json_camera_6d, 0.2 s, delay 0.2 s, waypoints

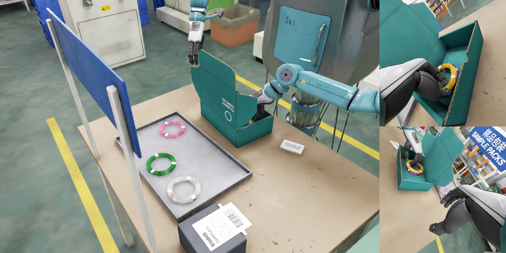R 33 -281 1174, 6 79 61, -31 59 -74, 61, tips 15 9 124, 21 85 125, 4 84 125. L 212 -16 1013, 5 79 61, 99 5 -14, 11, tips 15 -32 125, 21 -57 126, 4 -58 125. Base. Camera 657, -6 -79 -61
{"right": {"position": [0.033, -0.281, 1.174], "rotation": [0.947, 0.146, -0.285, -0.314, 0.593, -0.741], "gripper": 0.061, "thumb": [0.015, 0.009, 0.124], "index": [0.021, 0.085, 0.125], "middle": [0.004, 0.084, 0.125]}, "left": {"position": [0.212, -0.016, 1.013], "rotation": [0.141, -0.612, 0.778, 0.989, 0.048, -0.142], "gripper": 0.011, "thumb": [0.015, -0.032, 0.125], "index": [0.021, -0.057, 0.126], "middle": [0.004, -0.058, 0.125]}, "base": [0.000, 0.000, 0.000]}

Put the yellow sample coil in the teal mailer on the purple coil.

{"right": {"position": [0.034, -0.282, 1.174], "rotation": [0.947, 0.146, -0.285, -0.314, 0.593, -0.741], "gripper": 0.061, "thumb": [0.015, 0.009, 0.124], "index": [0.021, 0.085, 0.125], "middle": [0.004, 0.085, 0.125]}, "left": {"position": [0.211, -0.017, 1.012], "rotation": [0.143, -0.615, 0.776, 0.988, 0.045, -0.147], "gripper": 0.013, "thumb": [0.015, -0.031, 0.125], "index": [0.021, -0.059, 0.126], "middle": [0.004, -0.060, 0.125]}, "base": [0.000, 0.000, 0.000]}
